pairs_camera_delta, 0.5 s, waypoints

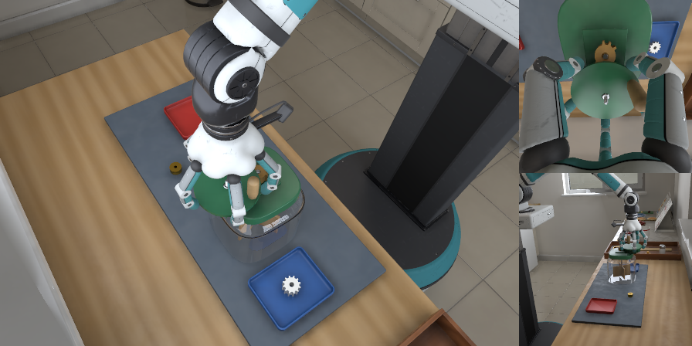R -52 19 649, -5 55 83, -35 77 -54, 104, tips 0 -62 147, 57 -19 147, 35 48 147, -35 48 147, -56 -19 147. Base. Camera 766, 6 -55 -83

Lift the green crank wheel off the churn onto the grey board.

position x=+1 y=-10 z=-15 grip=-20 thumb thumb_x=+0 thumb_y=+30 thumb_z=-6 index index_x=-43 index_y=+14 index_z=-13 middle middle_x=-26 middle_y=-36 middle_z=-13 ring ring_x=+26 ring_y=-36 ring_z=-13 little little_x=+42 little_y=+14 little_z=-14 | base forward=+0 left=+0 turn_left=+0.0
